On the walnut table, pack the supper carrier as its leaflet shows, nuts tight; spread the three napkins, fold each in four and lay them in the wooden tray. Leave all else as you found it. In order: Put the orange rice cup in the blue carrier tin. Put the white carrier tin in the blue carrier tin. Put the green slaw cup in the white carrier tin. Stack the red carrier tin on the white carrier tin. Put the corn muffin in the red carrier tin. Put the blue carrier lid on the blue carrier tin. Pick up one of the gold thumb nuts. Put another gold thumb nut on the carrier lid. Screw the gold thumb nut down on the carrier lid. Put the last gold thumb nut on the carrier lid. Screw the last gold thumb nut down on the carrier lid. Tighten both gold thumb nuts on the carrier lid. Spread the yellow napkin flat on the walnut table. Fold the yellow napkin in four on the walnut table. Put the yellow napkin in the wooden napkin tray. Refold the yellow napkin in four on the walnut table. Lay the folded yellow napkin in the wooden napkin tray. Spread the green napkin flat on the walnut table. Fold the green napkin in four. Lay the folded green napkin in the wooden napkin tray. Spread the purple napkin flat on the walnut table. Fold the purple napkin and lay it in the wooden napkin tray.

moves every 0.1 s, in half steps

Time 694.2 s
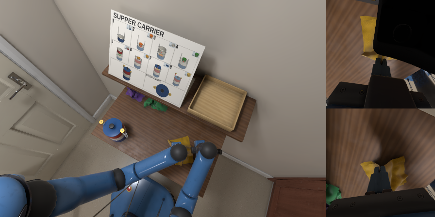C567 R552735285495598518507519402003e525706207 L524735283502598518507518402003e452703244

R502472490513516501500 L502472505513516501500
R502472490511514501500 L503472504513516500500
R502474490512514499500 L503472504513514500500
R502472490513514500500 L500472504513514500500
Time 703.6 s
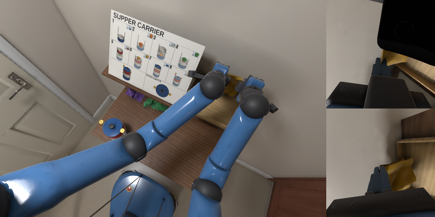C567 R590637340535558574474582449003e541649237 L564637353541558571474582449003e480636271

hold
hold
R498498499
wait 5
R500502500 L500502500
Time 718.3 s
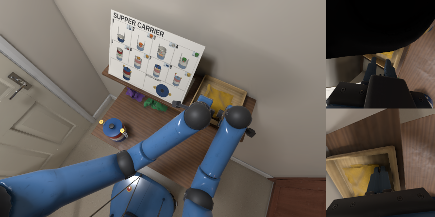C567 R574672311518593531454536418003e536656229 L547652319532579553464562430023e471652258

R499504497497500501500
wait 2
R500502500
hold
R502500501500500500500
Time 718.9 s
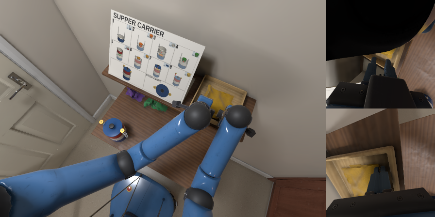C567 R574672310517594530454534418003e536656230 L547652319532579553464562430023e471652258

R501500503503500499500
R503498504505500498500
R504494506509500495500
R504492506509500495500
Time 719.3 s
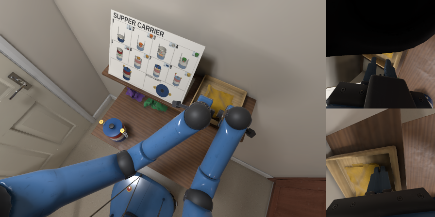C567 R574671311519592533454538419003e535657229 L547652319532579553464562430023e471652258

R503494508507500494500
R503494508507500494500
R505494509509502495500
R505494509509502495500
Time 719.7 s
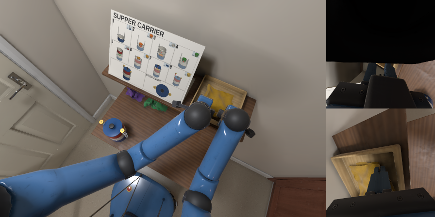C567 R575670313523589539455545423003e534658227 L547652319532579553464562430023e471652258

R505496509506502496500
R506498511506502496500
R506498511506502496500
R505498509506502496500
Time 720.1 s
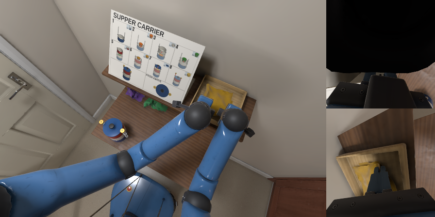C567 R576669315526587543456550425003e534658227 L547652319532579553464561430023e471652258

R503498508506502496500
R502498505
R503498504503502499500
hold
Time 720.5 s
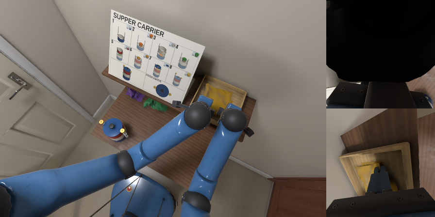C567 R577669317528585545455552427003e534659227 L547652319532579553464562430023e471652258

hold
hold
L500502500497500501500
L501504503492500503500
L502508505486500507500
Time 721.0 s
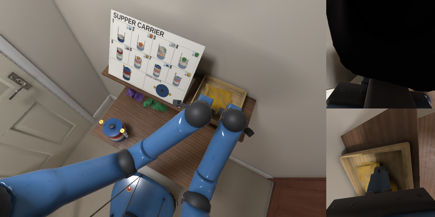C567 R577669317528585545455552428003e534659227 L547653319530581549463558427023e471651259

L504512506481498509503
L506514507477498511500
L506516507474498512504
L505516509475498510500
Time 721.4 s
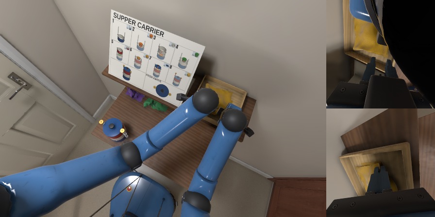C567 R577669317528585545455552428003e534659227 L548656321522591534460541418027e476644265

L504514506475500510500
L504514506475500510500
L503512508475498510503
L502514505478498510500
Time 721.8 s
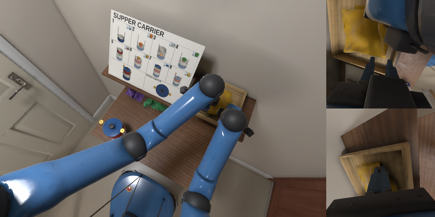C567 R577669317528585545455552428003e534659227 L549659323515597519458524412030e480636271

L503516504483500508500
L503520504489500504500
L501520503495500502500
L502520501
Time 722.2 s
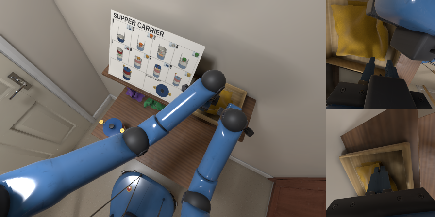C567 R577669317528585545455552427003e534659227 L550664324511599510458513410030e481631275

L502520501
L500522500
L499522502
L499522502
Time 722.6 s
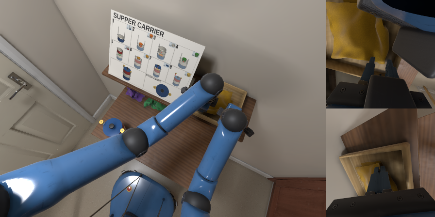C567 R577669317528585545455552428003e534659227 L550669324511599510457514411030e481632274

L501520503
L502514501
L500508500
hold
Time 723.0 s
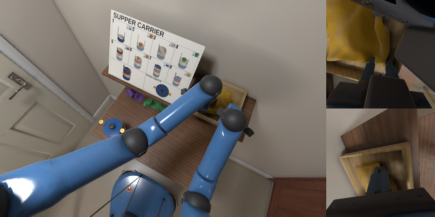C567 R577669317528585545455552427003e534659227 L550672324511599510457514411030e480633274

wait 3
L500500500500500500496
L501500503
L503498504500500500495
L501498503500500500495
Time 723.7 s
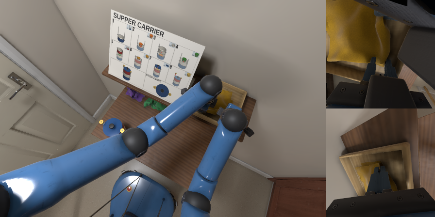C567 R577669317528585545455552428003e534659227 L550672325511599510457514411025e480633274

L501500503500500500495
L501500503500500500495
L503500504500500500495
L503500504500500500495
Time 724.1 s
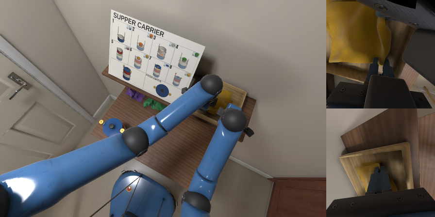C567 R577669317528585545455552428003e534659227 L551672325511599510457514411015e481632275

L500500504500500500495
L500500504500500500496
L503502504500500500497
L501502503500500500497
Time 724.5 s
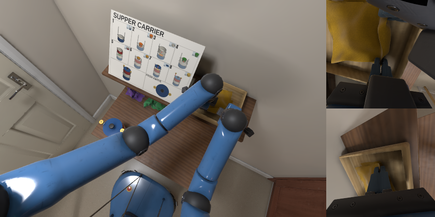C567 R577669317528585545455552428003e534659227 L551672326511599510457514411007e481631275

hold
L500506500500500500497
hold
hold
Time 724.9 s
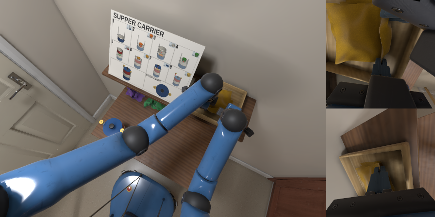C567 R577669316528585545455553428003e534659227 L551671327512599510458514411003e481631276

hold
hold
L501508498499500502504
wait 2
L499508497
hold
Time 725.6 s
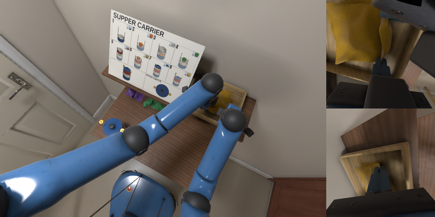C567 R577669316528585545455553428003e534659227 L551671327511599511458514411003e481631275

hold
R500498500500498500500 L501504498501500498500
R500494500497498501500 L500498500505500498500
R501490498496496505500 L501492503511502496500
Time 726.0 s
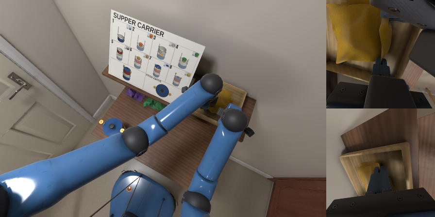C567 R577668316527586544456552427003e534658227 L551671327513598513458517411002e481632275

R501488498493494506500 L503488504516502494500
R500488500492494507500 L503484504519502493500
R498486499492494507500 L503480504517502492500
R499486497493494506500 L502478505517502492500
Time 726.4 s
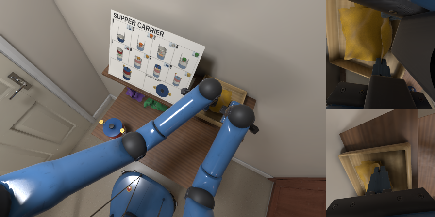C567 R577666316521589540457545422003e537655231 L552667328518595524458530414002e479637271

R501488498493494506500 L500478504517502492500
R501490498495496506500 L501484503513502495500
R500488500498498504500 L501486503511502496500
R500476500505498498500 L501472503513500495500
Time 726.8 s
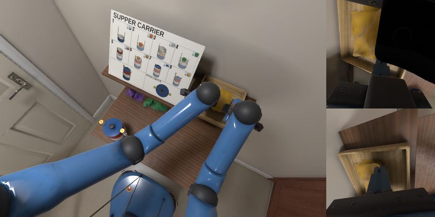C567 R577663316516591538458541419003e539653233 L552664329522592534458540419002e477640269

R499456502512500493500 L501456503517500492500
R500446500518500491500 L502448501518500491500
R500446500518500491500 L500446500518500491500
R501446503518500491500 L500446500518500491500
